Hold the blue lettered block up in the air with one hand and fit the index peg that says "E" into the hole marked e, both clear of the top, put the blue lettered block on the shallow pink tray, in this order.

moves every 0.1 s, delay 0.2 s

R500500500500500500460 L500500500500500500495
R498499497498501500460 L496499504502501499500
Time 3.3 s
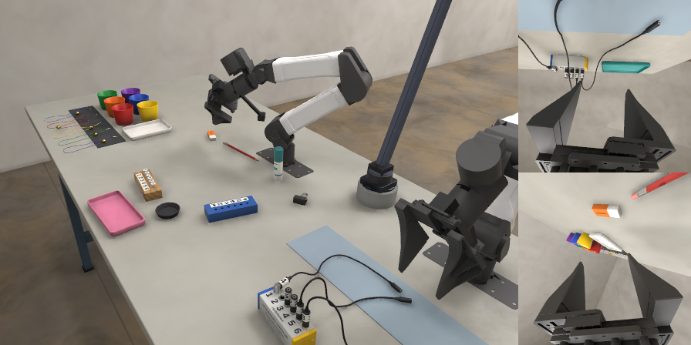C529 R469624568429556543497558419075 L566622378433562460541486410075

R496497494494504499466 L488498510505502496500
R491496487490507498500 L476497520508504494500
R487493481485510497500 L462496531511506491500
R483493476482514497500 L454496538511505489500
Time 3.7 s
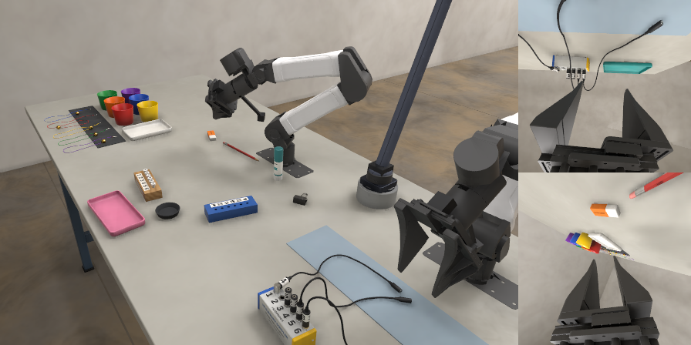C529 R468624566430559541497555417030 L563622381433565465536488408070

R483496474480517496500 L450498542510503488500
R484500472480520495500 L449501543507500487500
R485502470480523494500 L449503543505497488500
R484501469482525494500 L450502543502495490500
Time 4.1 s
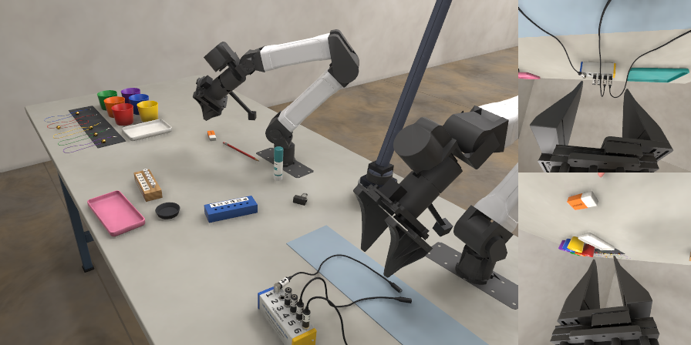C529 R461623558435568535493540409030 L547622395437576482522495403070

R483500467484527495500 L450502543500493493500
R482501466486529495500 L451502545498492495500
R482502464489531496500 L452504546497491497500
R481503463491532497500 L452505548496490499500
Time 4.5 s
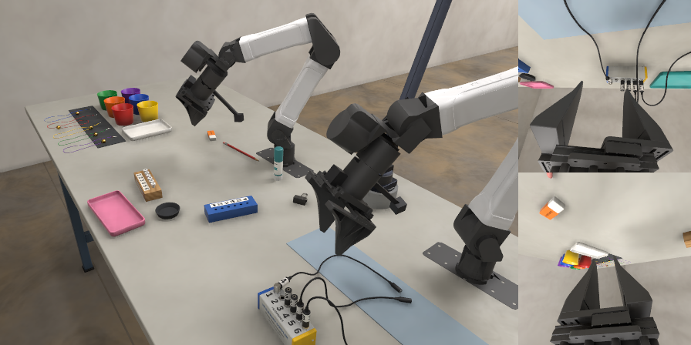C529 R453623548445577533479525406030 L532623410444581485520495402070

R479503462493533499500 L453507549496489501500
R479503462495534501500 L454507550496488503500
R478503461498534503500 L454508551496488504500
R481504465500534505500 L456509552496486507500
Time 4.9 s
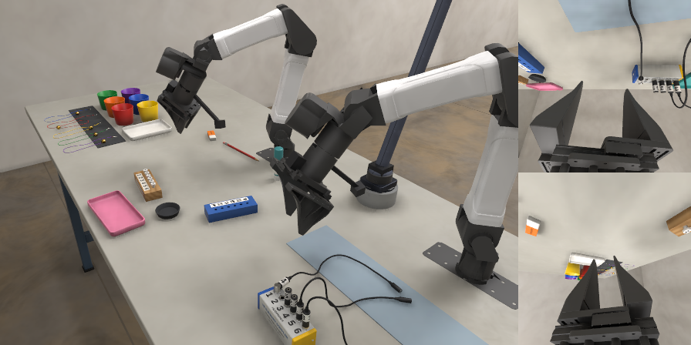C529 R445625535456582537458518411030 L517625426445581481523493403070

R484504470501535507500 L458510553497482510500
R488504475503535509500 L461512555497480513500
R488503477504534511500 L463515556498479515500
R484505472505533514500 L464517556499481515500
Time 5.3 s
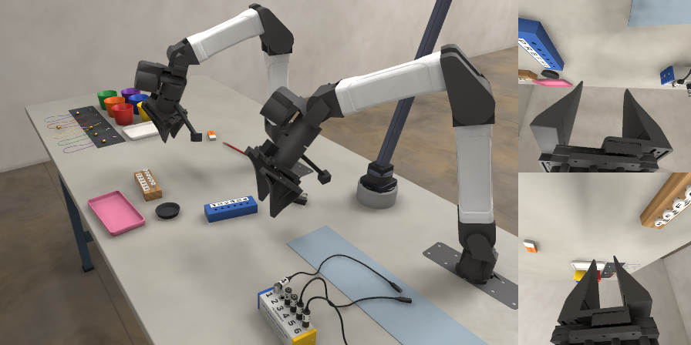C529 R439627523464581546435513425030 L504628444441576475532494405070

R479508465506531517500 L466519553499486513500
R476512460507527517500 L471520545499490510500
R475515458507521516500 L476521537499494506500
R480515466 L483521527498497503500
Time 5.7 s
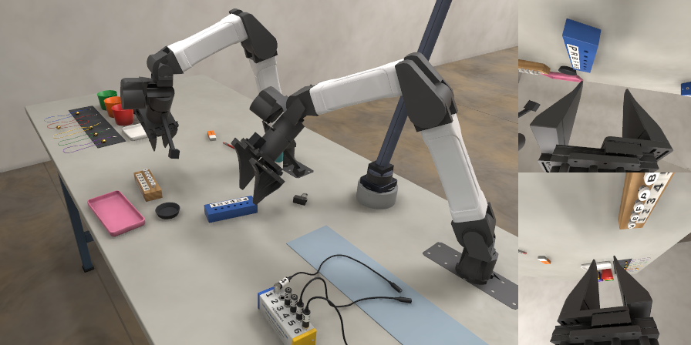C529 R433629512468576556418506444030 L494632462435569469542499409070

R487513479 L489520516
R493509492505506505500 L495517508497498499500
hold
hold
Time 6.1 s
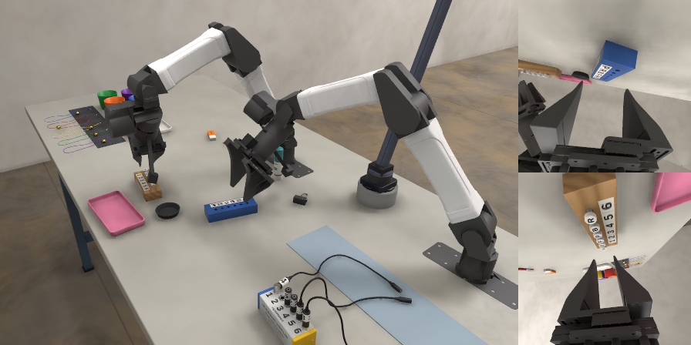C529 R428634502467572561412500453030 L490637469433567468543500410070

L499506501
hold
hold
R498502501 L500508501
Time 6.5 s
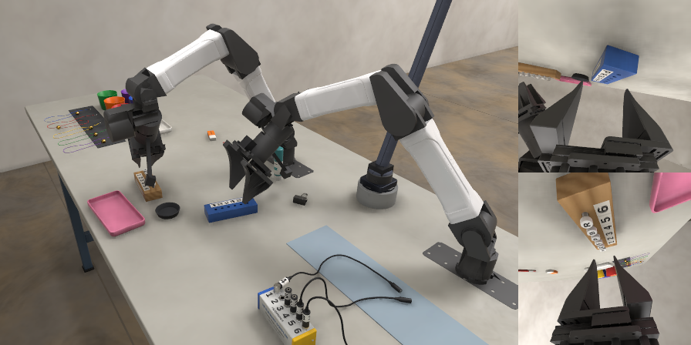C529 R428634502467571562411499454030 L490637469434567468544500410070

R498509502504499499500 L498517500499501498500
R498517503506497499500 L497526498500503496500
R498522503507496498500 L496533497500505495500
R498526504508496497500 L496538496
R500526504508496497500 L498541493499505494500
R500524503507496497495 L498538492499504494492
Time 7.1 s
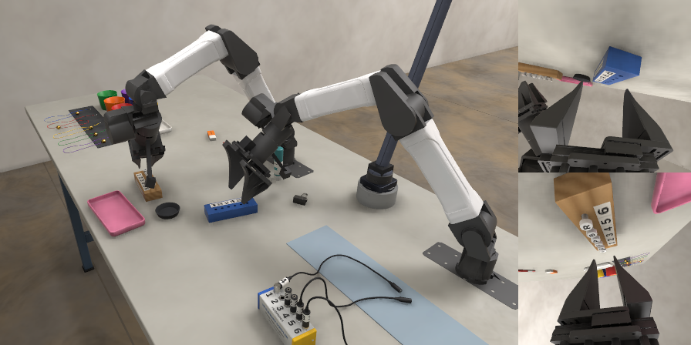C529 R427636503467569564412501453030 L489640469433568469542500409070

R500519503506497498500 L499532493
R500515502505497498500 L500526495
R500513501 L500522497500502496500
hold
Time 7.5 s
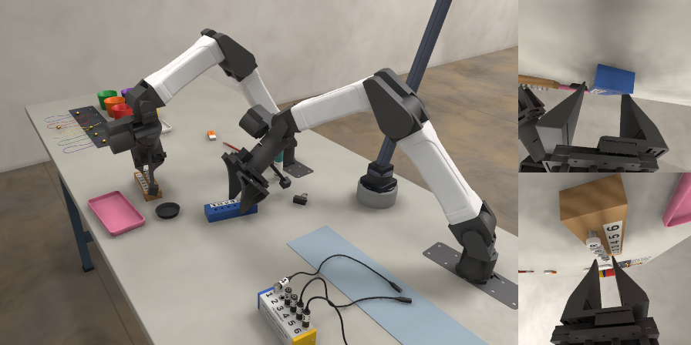C529 R427640504467568566412504452025 L488645467435569470541499409062

hold
hold
hold
hold
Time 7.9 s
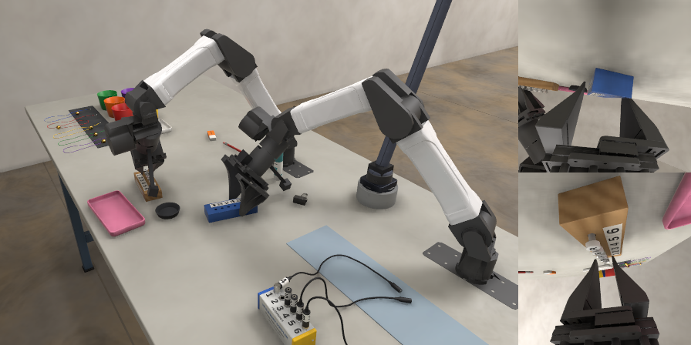C529 R427640504467568566412504452025 L488646467435570470540498408062

hold
R500507501503499499494 L501510499499501498492
R500504501502499499475 L501506500500500499460
R500503501 L501505500500500499460
R500503501501499500500 L501505500500500499490
L501505500500500499490
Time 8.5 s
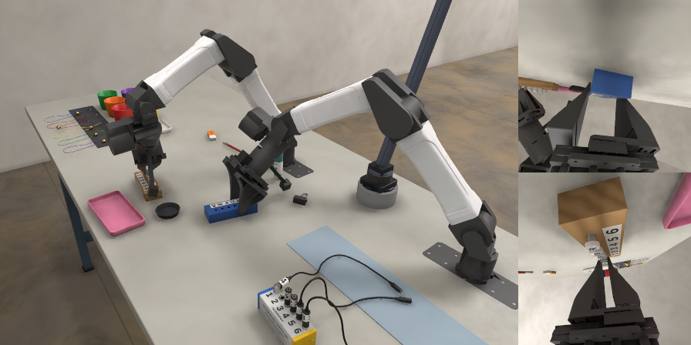C529 R427640504467568566412504452011 L488646467435570470540499408044

L501505499500500499490
hold
hold
hold
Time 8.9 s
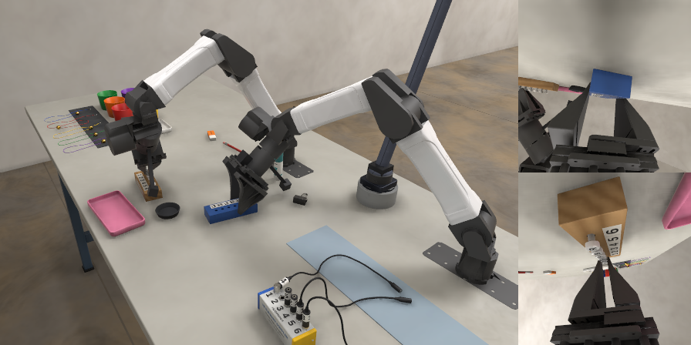C529 R427640504467568566412504452011 L488646467435570470540499408044

hold
hold
hold
hold
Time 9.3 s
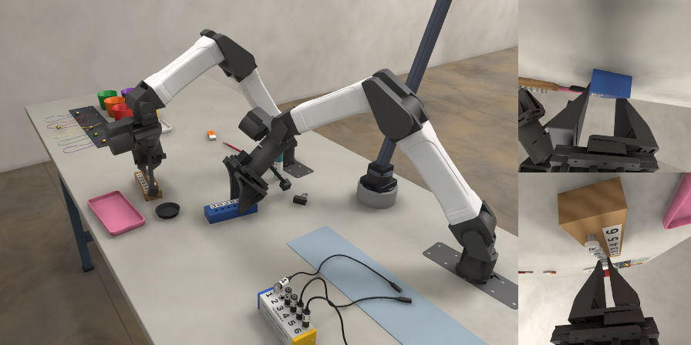C529 R427640504467568566412504452011 L488646467435570470540499408044

hold
hold
R498490499500499501500 L498483500501502501500
R497477498500499502500 L496462501503503503500
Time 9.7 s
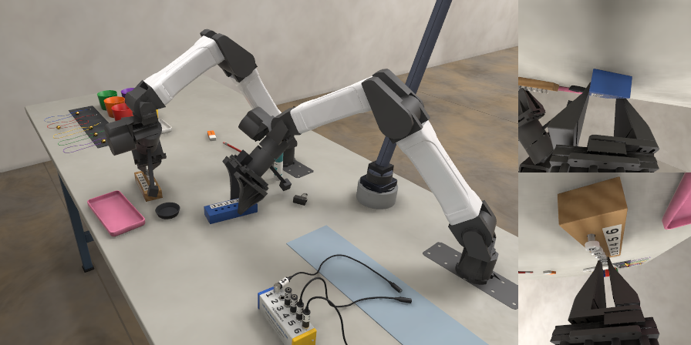C529 R427640504467568566412504452011 L488646467435570470540499408044

R497471498499499503500 L497449499503503504500
R496466498499499503500 L499438498503504504500
R498462499 L500426496504504505500
R500458500500498502500 L501420494504504506500
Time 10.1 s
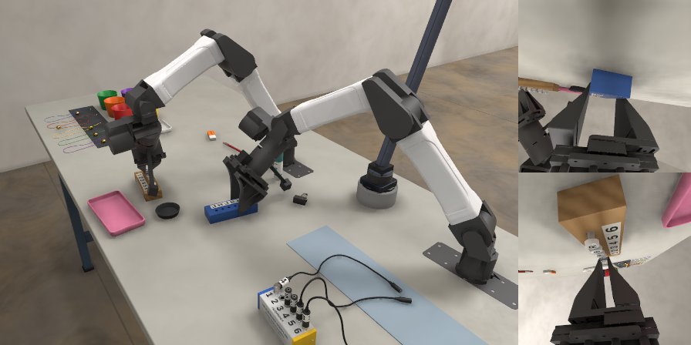C529 R427638504467568566412504452011 L489645466436571471539498408044

R506455496500490503500 L505424490504506507500
R513456491501480502500 L510434485503508507500
R524462481500468501500 L518447478502513506500
R533472473500457500500 L525462472501519505500
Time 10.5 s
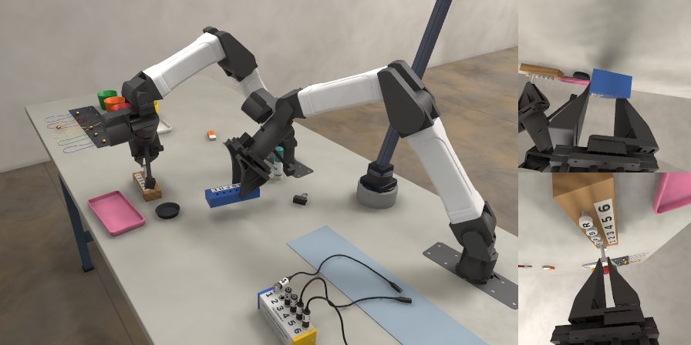C529 R426632503465568564413502450011 L490629465432569474536501407044

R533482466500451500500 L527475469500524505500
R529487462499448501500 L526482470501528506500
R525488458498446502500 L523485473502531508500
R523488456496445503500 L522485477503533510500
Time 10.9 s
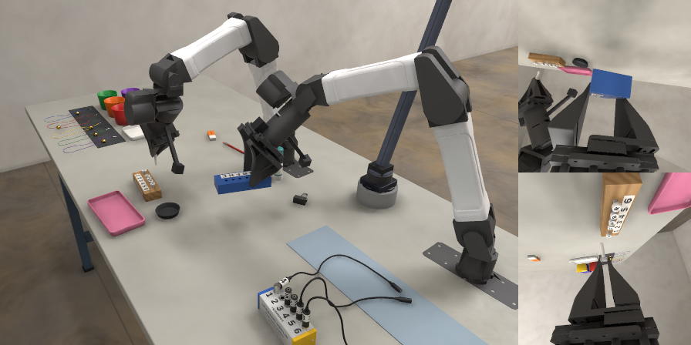C529 R438624498446568549436505424011 L499622456430569483524500403044

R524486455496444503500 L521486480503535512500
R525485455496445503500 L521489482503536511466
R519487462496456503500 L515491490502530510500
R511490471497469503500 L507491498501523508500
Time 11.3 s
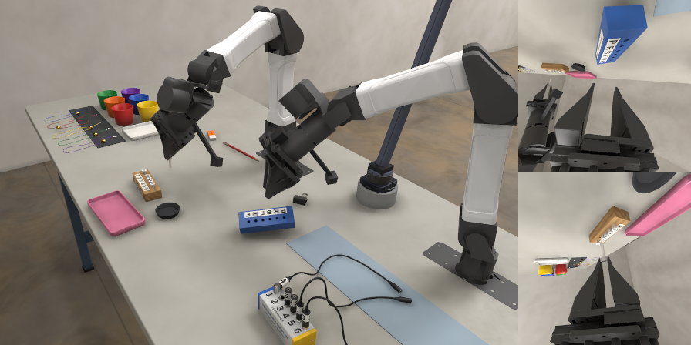C529 R447622489430569519477504403011 L508622445426567501500502400034

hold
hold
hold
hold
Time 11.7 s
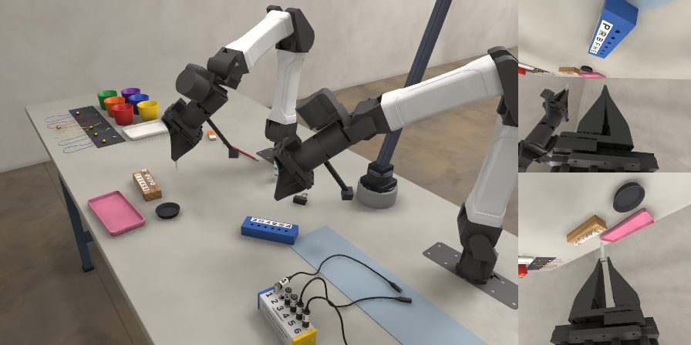C529 R450620482426567498505502400011 L511622442425564515482502402000

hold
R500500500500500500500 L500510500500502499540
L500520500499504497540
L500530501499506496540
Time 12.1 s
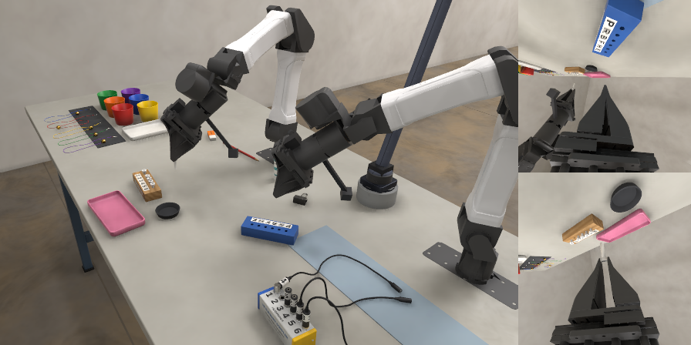C529 R450619482426567496507502400011 L511621443425563517479502402000

L500540501499508494540
L501546502499510493540
L502545503499510493540
L501539504499510495523
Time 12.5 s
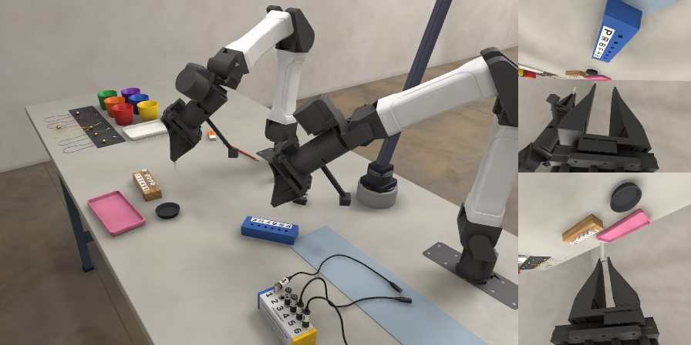C529 R450619482426567497507502400011 L511629443428567520475501403047

L500532505500510497500
L498527505500508500500
L496523503
L496523502501504502500
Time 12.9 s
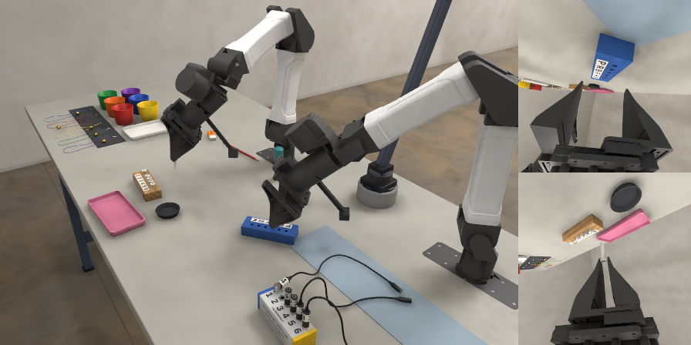C529 R450619482426567497507502400011 L511637444433570524468502405070

L497524501
L499525500501502501500
L501524500500502499492
L502521499
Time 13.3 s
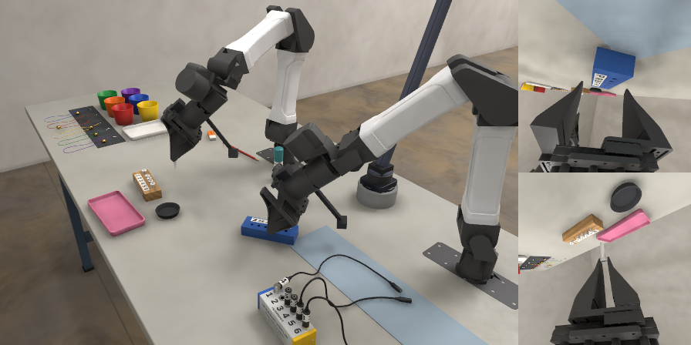C529 R450619482426567497507502400011 L511643444432569525467502406070

L502517499500502499500
hold
L503512499
hold
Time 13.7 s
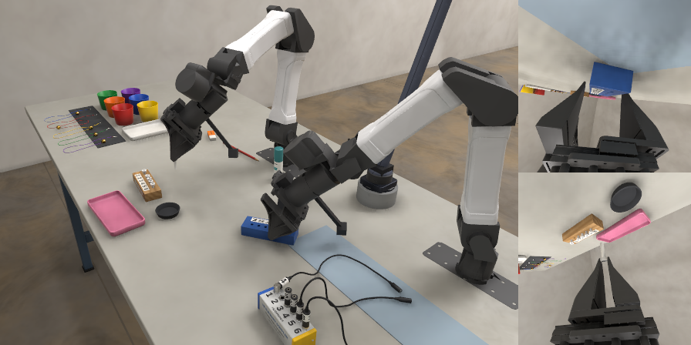C529 R450619482426567497507502400011 L511645444433569525466501406062

hold
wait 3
L502507499500501499492
L501504500500501499460
L501503500500500499460
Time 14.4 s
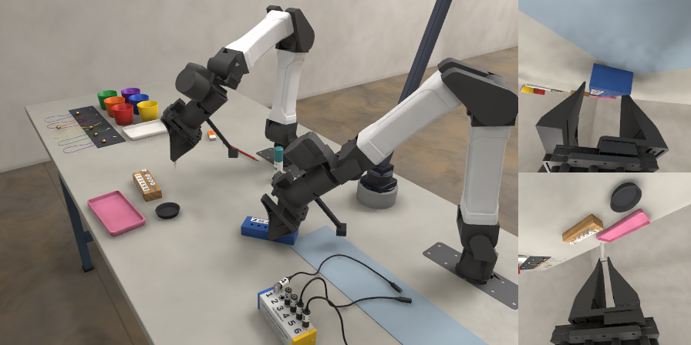C529 R450619482426567497507502400011 L511645444432569525466501406062

L501504499500500499460
L501504499500500499490
L501504499500500499490
L501504499500500499490
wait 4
R506497494499492500500 L497485501501501502500
R513495487497483501500 L494468501502503505500
R523493479497471501500 L496456499502504506500
R532490472495461501500 L501447495502507506500
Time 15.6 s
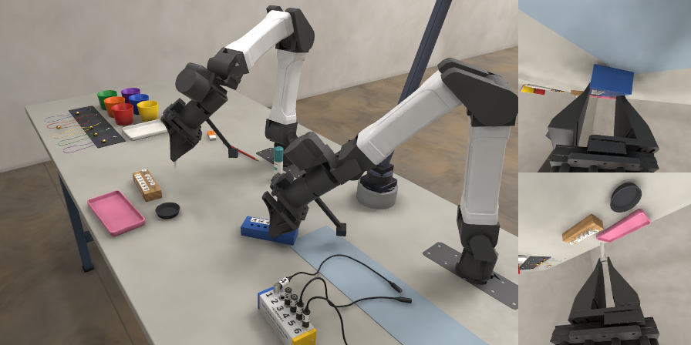C529 R450619482426567496508503400011 L511645444432569525466501406044

R537488465495453501500 L510446487503513506500
R538487461494449502500 L520454480503520505500
R541488459495446501500 L529465475503525503500
R543490459495444501500 L534474477503527502500
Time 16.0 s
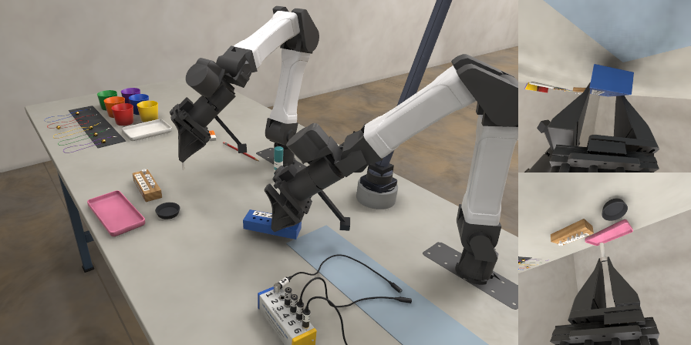C529 R459617476432567470541500409011 L513634441432566530461502408044

R544491459496444499500 L536482483503525502500
R546492460496443497500 L536487489504522502500
R548491461496443497500 L533490493503516502500
R549488461495443497500 L528492495503510503500
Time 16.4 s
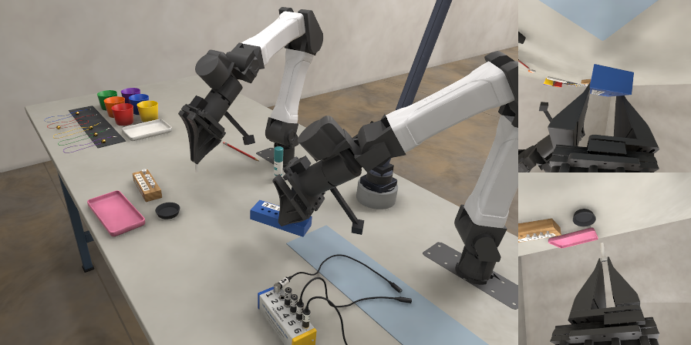C529 R467615468450567445573497431011 L518628432435564541448501415044

R549486462494443496500 L522492497
R551486464494443495500 L517493498502504503500
R553488468495443494500
R555489470495442494500
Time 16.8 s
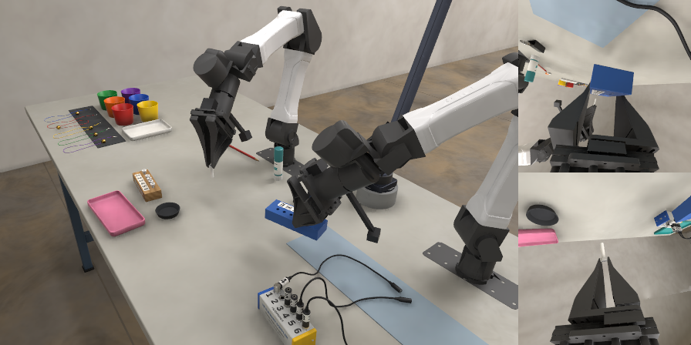C529 R478613458483565426596493472011 L525627429438563547441502419044

R555490473495438492500 L506496501501502502500
R555490476495433490500
R555490478494432489500
R556491481494436488500
